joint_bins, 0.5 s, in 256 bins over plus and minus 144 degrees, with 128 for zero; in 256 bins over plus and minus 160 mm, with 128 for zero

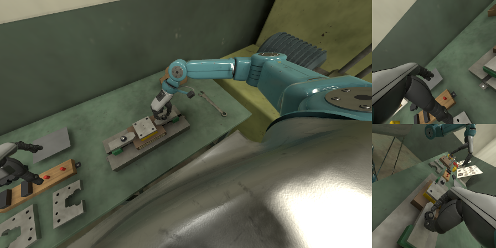R joints 64 45 -77 98 94 -56 -45, 430 -133 958, 0 -1 -100, 4 100 -1, 15, tips 15 26 124, 16 68 126, 6 43 74. L joints 17 27 1 132 26 -105 17, 423 294 1051, 0 0 -100, -100 0 0, 96, tips 15 12 123, 21 -106 124, 4 -106 125. Torso joints 401. Base. Head -34 59. Camera 95 -38 1442, 42 -28 -86, -55 -83 0

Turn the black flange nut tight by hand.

135 110 123 103 138 96 76 40 128 128 128 128 128 128 128 128 128 128 128 128 128 128 128 128 255 128 128 128 128 128 128 128 128 128 127 128 128 128 128 128
